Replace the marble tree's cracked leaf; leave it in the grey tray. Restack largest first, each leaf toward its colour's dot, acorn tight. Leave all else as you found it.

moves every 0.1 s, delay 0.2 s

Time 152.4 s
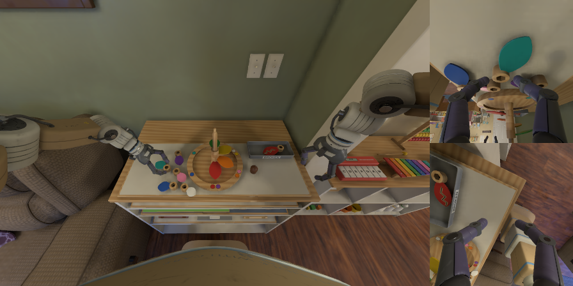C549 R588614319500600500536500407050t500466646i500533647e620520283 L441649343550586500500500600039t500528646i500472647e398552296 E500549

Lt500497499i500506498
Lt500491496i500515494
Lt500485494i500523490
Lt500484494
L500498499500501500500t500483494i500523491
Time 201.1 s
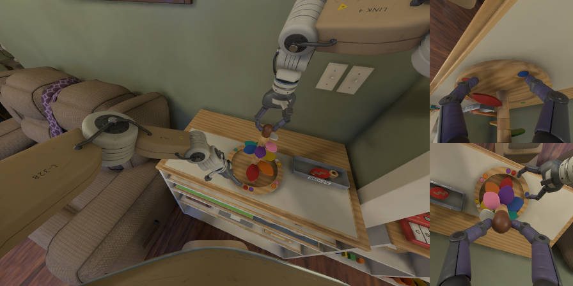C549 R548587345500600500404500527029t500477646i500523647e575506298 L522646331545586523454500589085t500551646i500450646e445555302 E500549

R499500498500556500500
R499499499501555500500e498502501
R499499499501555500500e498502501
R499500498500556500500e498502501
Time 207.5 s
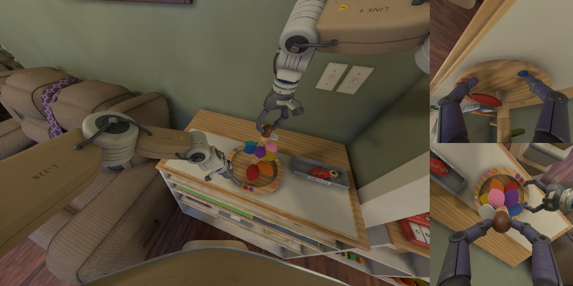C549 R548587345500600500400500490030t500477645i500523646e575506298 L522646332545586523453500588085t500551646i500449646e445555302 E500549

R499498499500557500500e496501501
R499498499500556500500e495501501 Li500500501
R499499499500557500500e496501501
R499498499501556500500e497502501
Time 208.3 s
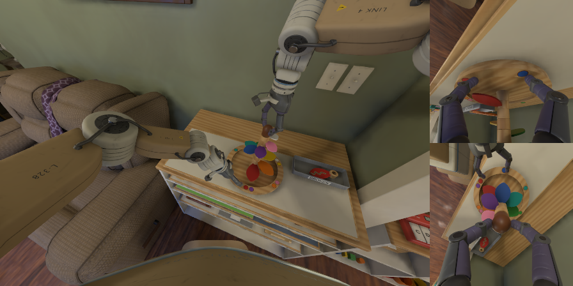C549 R548587345500600500499500600030t500477646i500523646e575507299 L522645332545586523454501589085t500551646i500449647e445555302 E500549

R500499498501506500500t500497500i500503500
R500499498500486500500t500497500i500504500 Li500501500
R500499498500465500500
R499499498500450500500t500498500
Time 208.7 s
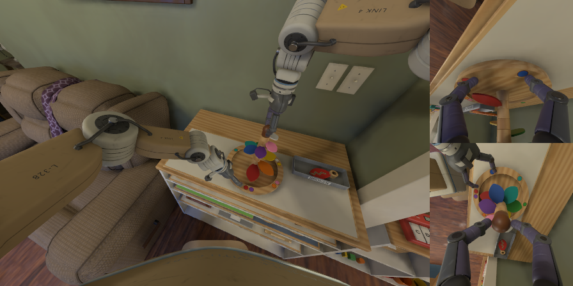C549 R548587345500600500512500599036t500473646i500526646e575507299 L522646331545586523454501589085t500551646i500449647e445555302 E500549

R499499498500443500500e493489495
R499499498500442500500i500501500e493493497
R500498498500443500500t500499500i500501500
R500498498500442500500e497501501
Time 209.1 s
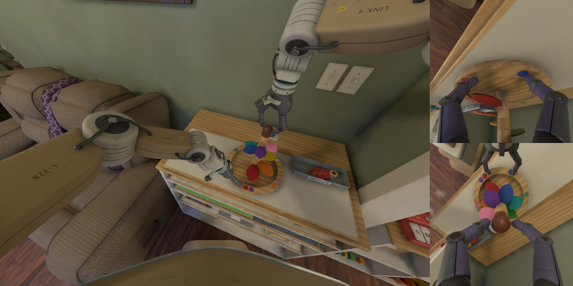C549 R548587345500600500438500579040t500471646i500528646e574503297 L522645331545586523454500589085t500551646i500449646e445555302 E500549

R500499499500443500500e498503502
R500499499500442500500e498504503
R500499498500442499500 Li500501501
R500499498500442499500e497502501
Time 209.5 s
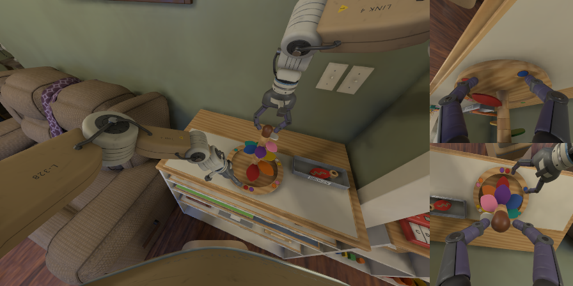C549 R548587345500600500400500506041t500471646i500528646e574503297 L522646331545586523454500589085t500551646i500449646e445555302 E500549

R499499498500442500500
R499499498500441500500e498503501
R500498498500442500500e498504502
R500499498500443500500e498504503
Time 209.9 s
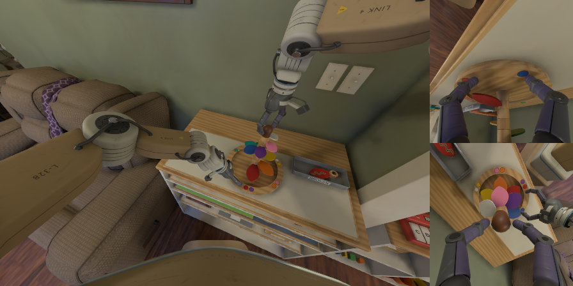C549 R548587345500600500430500428041t500471646i500528646e574502296 L522645331545586523454501589085t500551646i500449647e445555302 E500549

R500499499500443500500 Lt500498501
R500499498500442500500e496501501
R499498498500442500500e497504502
R499499499500443500500e497504502
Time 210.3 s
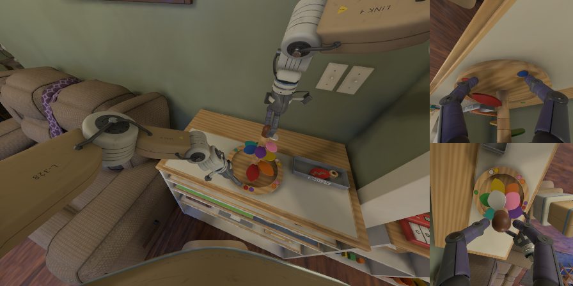C549 R548587345500600500518500402041t500471646i500528646e574503297 L522645332545586523454500589085t500551647i500449647e445555302 E500549

R500499499500442500500e497502501 Lt500499500
R500499498500443500500e498502501
R500499498501441500500e498501501
R500499498501442500500e497502502
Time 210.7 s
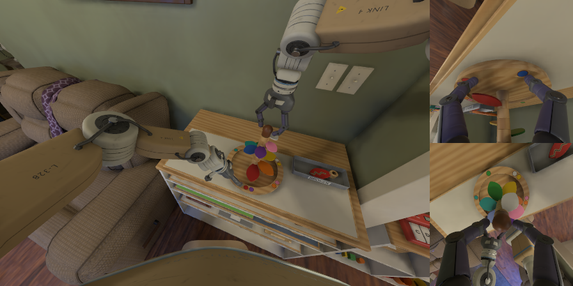C549 R548587345500600499580500440041t500471646i500528646e574503297 L522645332545586523453500589085t500551647i500449647e445555302 E500549

R500498498500442500500e496502501 Lt500499499
R500499499500443500500e496501501 Li500501500
R499499499500443500500
R499499498500444500500t500505500i500495500 Li500501500
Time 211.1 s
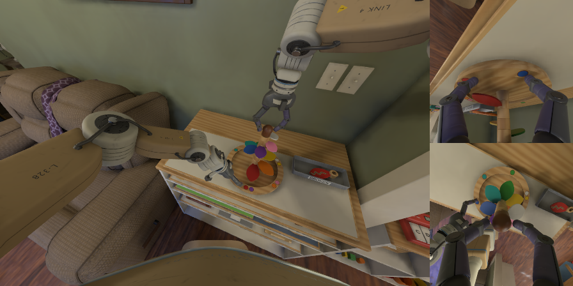C549 R548587345500600500598500519041t500471646i500528646e574503297 L522645331545586523454501589085t500551646i500449647e445555302 E500549

R500498498500457500500
R500498498500472500500t500505500
R499499498500486500500t500502500i500499500 Lt500500501
Rt500507498i500490497
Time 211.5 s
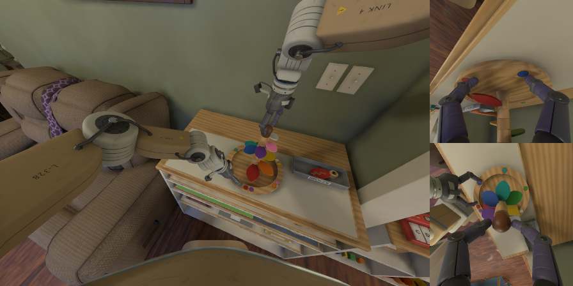C549 R548587345500600500567500574034t500475646i500525647e572500295 L522646331545586523454501589085t500551645i500449646e445555302 E500549

Rt500514495i500479493
Rt500519492i500471488
R500498499500502500500t500521491i500467485
R500498499500509500500t500526488i500461480 Li500501501
R499498499500519500500t500527488i500460479
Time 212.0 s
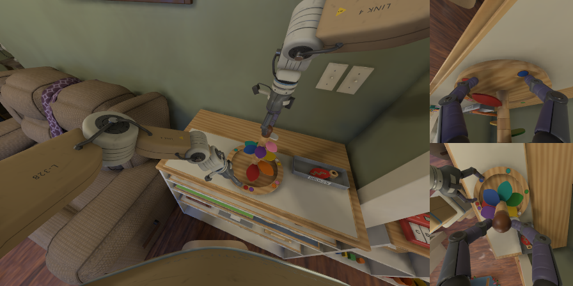C549 R548587345500600500564500577030t500477645i500524646e572500295 L522646331545586523453500588085t500551646i500450646e445555302 E500549

R499498499501535500500t500528487i500459478
R499498498501549500500
R500498498500557500500
R500498498500558500500
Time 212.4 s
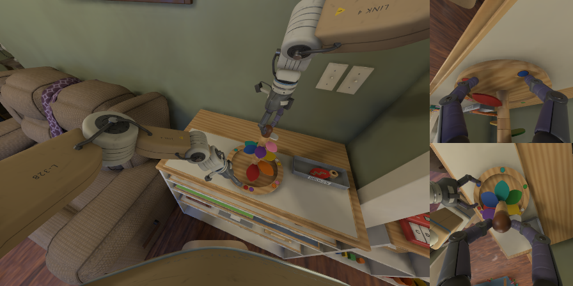C549 R548587345500600500588500548029t500478645i500523646e574502296 L522645331545586523453500589085t500551646i500450647e445555302 E500549

R499498498500558500500
R499498498500557500500
R499498498500556500500e498504502
R499498498500558500500e497500500
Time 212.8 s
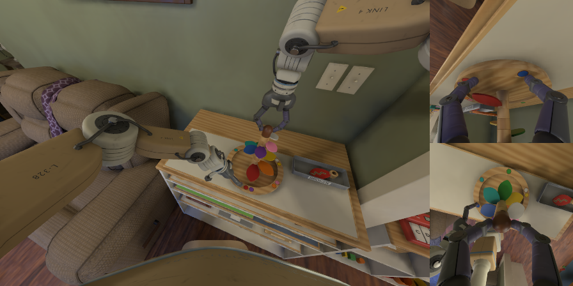C549 R548587345500600500594500466029t500478645i500523646e575506298 L522645331545586523454500589085t500551646i500450647e445555302 E500549

R499498498500558500500e497500500
R499498498500558500500e497502501
R499498498500558500500e497502501 L499502499
R499498498500558500500e497501500
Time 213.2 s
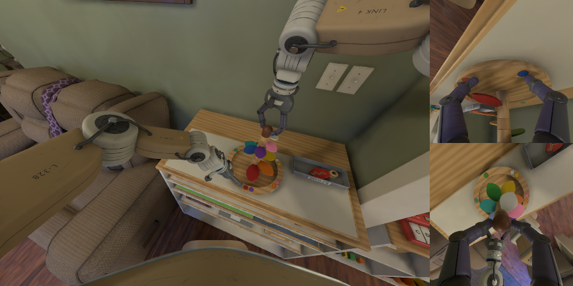C549 R548587345500600500538500408029t500478645i500523646e575506298 L522646331545586523454500589085t500551646i500450647e445555302 E500549

R499498498500557500500e497501501
R499498498500558500500e497501501
R499498498500558500500e497501501
R498498498500557500500e496501501 Lt500501499
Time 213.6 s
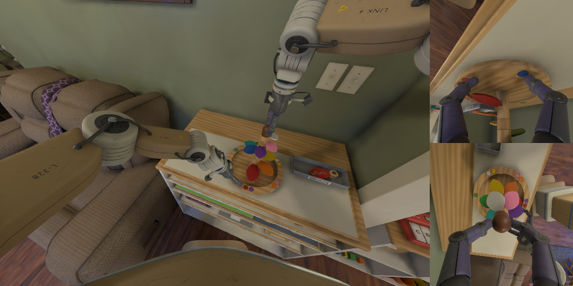C549 R548588345500600500455500411029t500478645i500523646e576506298 L522646331545586523454500589085t500551646i500450647e445555302 E500549

R498498498500557500500e496502501
R498498498500556500500e496502501
R499498498500558500500e496501501
R499498498500557500500e496501501
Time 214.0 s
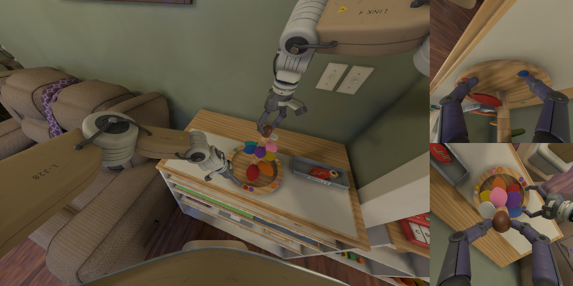C549 R548588345500600500404500474029t500477645i500523646e575506298 L522645331545586523454501589085t500551645i500450647e445555302 E500549

R499498498500558500500e496501501 Lt500500501i500499500
R499498499500557500500e496502501
R499498499500558500500e496502501
R499498498500558500500e496501501
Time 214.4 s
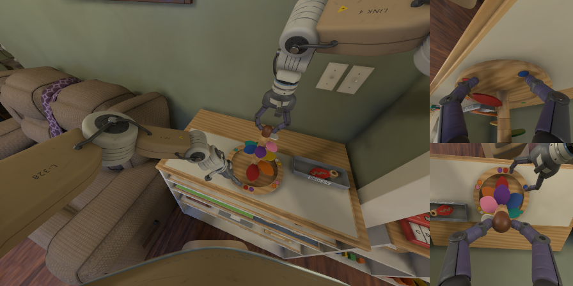C549 R548588345500600500416500554029t500477645i500523646e575506298 L522645331545586523454501589085t500551646i500450647e445555302 E500549

R499498499500558500500e497501501
R499498499500554500500t500522491i500468485
R499498498500543500500t500508498i500488497e497504502
R499498498500527500500t500499500i500501500
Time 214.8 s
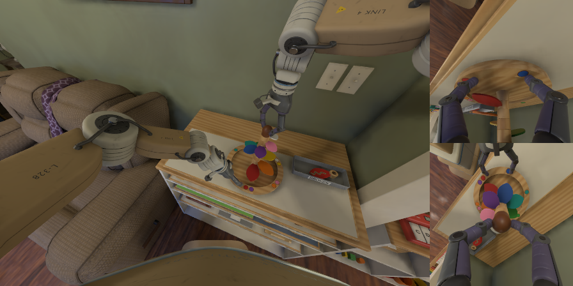C549 R548588345500600500484500599029t500477645i500523646e575507299 L522646332545586523453500589085t500551646i500449646e445555302 E500549

R499498498500506499500t500497500i500503500
R499499498500486500500t500496500i500504500
R499499498501466500500i500502500
R500499498500453500500 Li500500501
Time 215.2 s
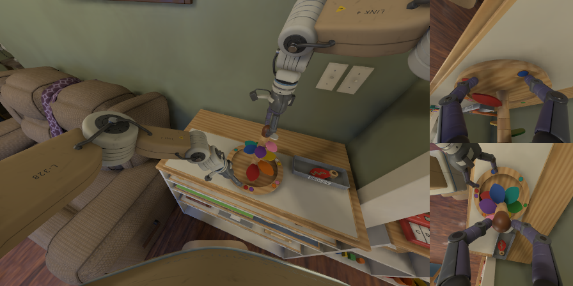C549 R548588345500600500511500599035t500474646i500526646e575507299 L522645332545586523453500589085t500551646i500449646e445555302 E500549

R500499498500447500500t500499500i500501500
R500499499500445500500t500499500i500502500
R500499499500446500500t500498500e497498499
R500499498500445500500
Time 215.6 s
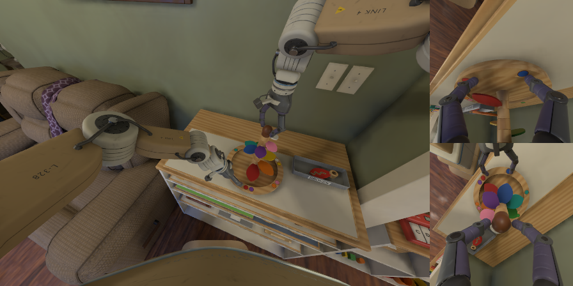C549 R548588345500600500446500584038t500472646i500527646e574504297 L522645332545586523454500589085t500551646i500450647e445555302 E500549

R500499498500446500500e498501501
R500498498500445500500e498503502
R500499498500446500500e498504502
R500499498500446500500
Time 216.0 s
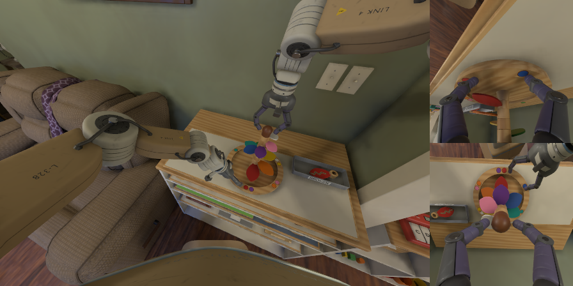C549 R548588345500600500402500519042t500470646i500529646e575504297 L522646332545586523454501589085t500551646i500450647e445555302 E500549

R499499498500445500500e497502501
R499498499501446500500e497503502
R500499499501445500500e498503502
R500499498500445499500e497502501
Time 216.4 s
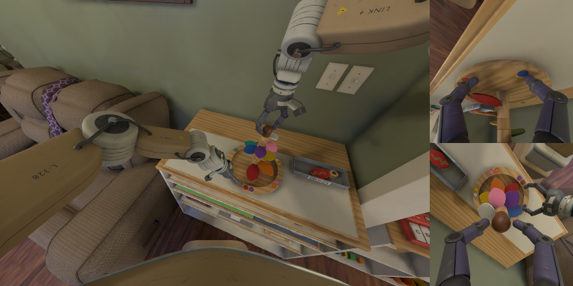C549 R548588345500600500417500444042t500470646i500529646e575504297 L522645332545586523454501589085t500551646i500450647e445555302 E500549

R500499498500445500500
R499499498500446500500e497502501
R499498499500445500500e497504502
R500499499500445500500 Li500499500
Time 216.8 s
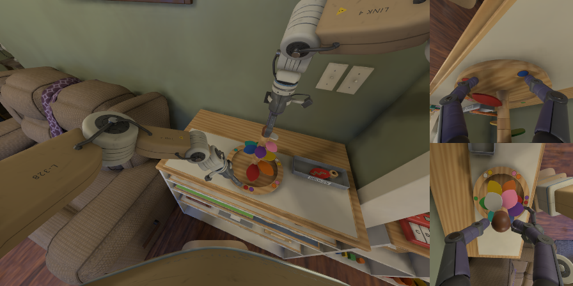C549 R548588345500600500483500401042t500470646i500529646e574503297 L522645332545586523454501589085t500551646i500450647e445555302 E500549

R500499498500445500500e497501501
R499499498501445500500e498503502
R499499498501446500500e498503502
R500499498500447500500t500505500i500495500
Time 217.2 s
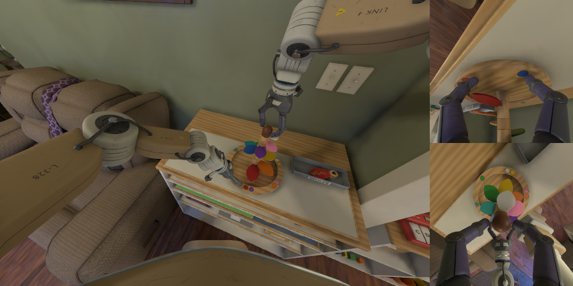C549 R548588345500600500559500420042t500470646i500529646e574503297 L522646332545586523454500589085t500551646i500449647e445555302 E500549

R500498499500458500500t500502500i500497500e496503502
R500498499500473500500t500512497i500483495 Lt500501499
R500499498500486500500t500504500i500496500
Rt500499500i500499500
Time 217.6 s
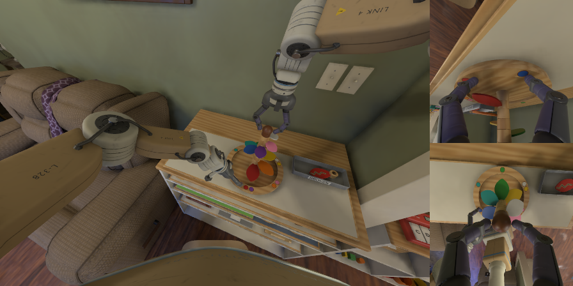C549 R548588345500600500597500474036t500473646i500526646e574503297 L522645332545586523454500589085t500551646i500449647e445555302 E500549

Rt500511497i500484495 Lt500501500
Rt500522491i500467485
R499499499500503500500t500529487i500459478
R499499499500519500500i500460479
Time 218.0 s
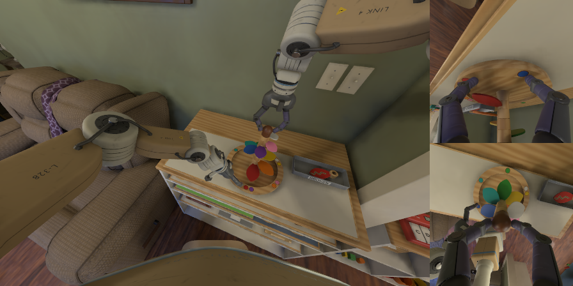C549 R548588345500600500598500482031t500476645i500523646e574503297 L522646331545586523454501589085t500551645i500449646e445555302 E500549

R499499498500536500500i500460479
R499499498500545500500 Lt500500501
R499498498500547500500
R499498498500545500500e498504502
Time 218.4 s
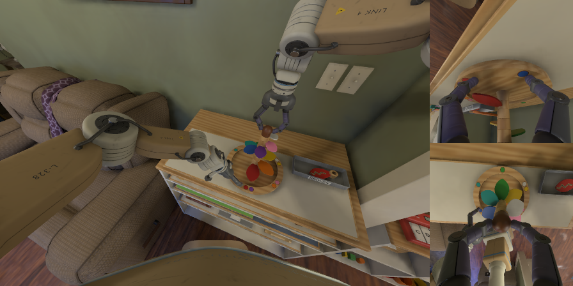C549 R548588345500600500586500449029t500477645i500523646e575506298 L522646331545586523454501589086t500552645i500450646e445555302 E500549

R499499498500546500500
R499499498500546499500e497501500
R499498498500547500500
R499498498500546500500e497501501
